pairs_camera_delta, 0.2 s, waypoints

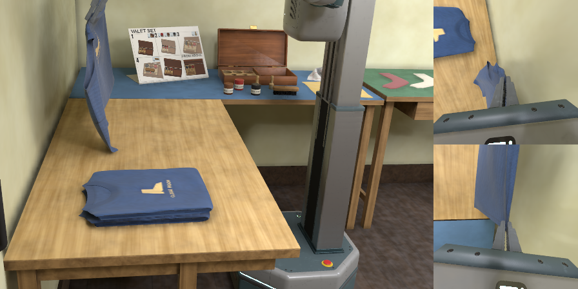R -467 -613 2084, -53 81 25, -83 -45 -32, 5. L -376 -379 1510, -53 81 24, -83 -46 -31, 4. Base. Camera 710, 5 -93 -37

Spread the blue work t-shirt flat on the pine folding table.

R: position x=-27 y=-29 z=-17 rotation rx=-1.2 ry=-2.7 rz=+6.6 grip=-5 | L: position x=-27 y=-30 z=-16 rotation rx=-0.4 ry=-1.2 rz=+2.8 grip=+1 | base forward=+0 left=+0 turn_left=+0.0
